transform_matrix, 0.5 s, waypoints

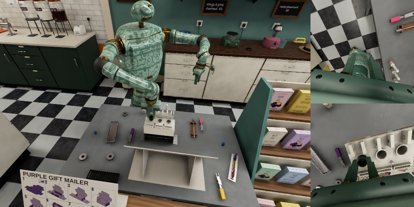R 532 -272 185, -1 0 -100, 72 69 0, 24. L 491 199 237, 0 -1 -100, 25 -97 0, 34. Base. Camera 1063 -657 858, -59 47 -66, 61 79 1
right matrix: -0.695 0.719 -0.006 0.532 0.719 0.695 0.001 -0.272 0.005 -0.004 -1.000 0.185; gripper: 0.024
left matrix: 0.967 0.253 -0.004 0.491 0.253 -0.967 -0.006 0.199 -0.006 0.004 -1.000 0.237; gripper: 0.034
base: 0.000 0.000 0.000

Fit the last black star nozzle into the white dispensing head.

right matrix: -0.695 0.719 -0.006 0.533 0.719 0.695 0.000 -0.273 0.005 -0.004 -1.000 0.170; gripper: 0.020
base: 0.000 0.000 0.001
